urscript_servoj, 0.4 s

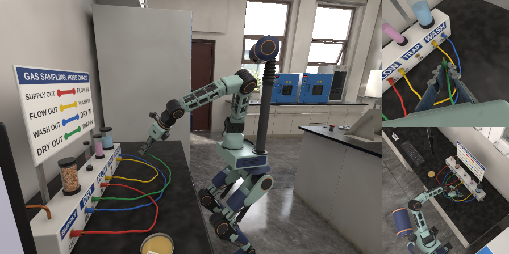R joints -75 40 -66 102 5 38 56, 590 124 114, 49 -38 -78, -60 -80 1, 14. Torso joints 213. Base. Camera 589 999 456, -25 -93 -25, -97 26 2
servoj([-1.3136, 0.6993, -1.1440, 1.7722, 0.0868, 0.6555, 0.9810])
rq_move(228)
set_torso([0.213])
set_base([0.000, 0.000, 0.0000])

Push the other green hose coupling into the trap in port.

servoj([-1.0890, 0.6420, -0.9049, 1.7257, 0.0927, 0.4621, 0.6903])
rq_move(255)
set_base([0.000, 0.000, -0.0001])
